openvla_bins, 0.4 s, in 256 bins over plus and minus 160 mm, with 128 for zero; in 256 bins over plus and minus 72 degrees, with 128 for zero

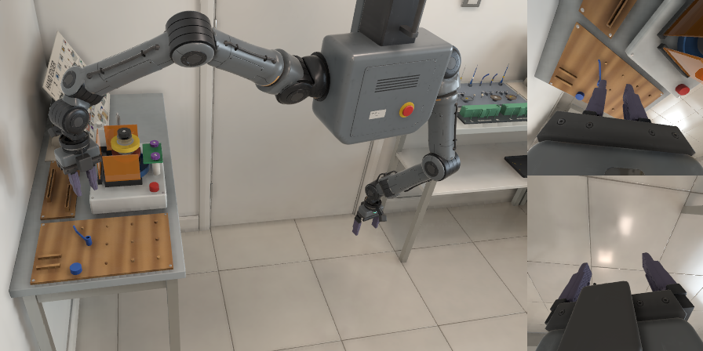R 428 220 2070, -8 79 61, 87 -24 43, 94. L -458 29 1264, -4 80 60, 76 -36 54, 32. Base. Camera 1777, 8 -79 -61

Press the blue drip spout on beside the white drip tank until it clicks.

128 128 128 128 128 128 255 130 199 122 129 120 122 86 128 128 128
